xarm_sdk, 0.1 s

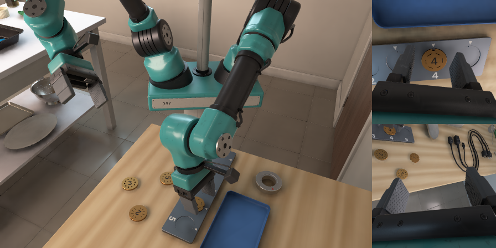R 563 -346 249, 77 41 -49, 64 -49 60, 94. L 703 -84 36, 20 20 -96, 74 -68 1, 59. Camera 1143 -146 637, -77 5 -63, 6 100 0
right.set_servo_cartesian([562.6, -346.1, 248.6, 129.1, -39.4, 90.7])
right.set_gripper_position(850)
left.set_servo_cartesian([703.4, -83.7, 36.3, 179.4, -16.3, 47.6])
left.set_gripper_position(534)

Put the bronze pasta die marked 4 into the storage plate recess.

right.set_servo_cartesian([562.6, -346.1, 248.7, 129.1, -39.4, 90.7])
left.set_servo_cartesian([677.6, -88.5, 58.9, 174.6, -14.5, 36.1])
left.set_gripper_position(611)
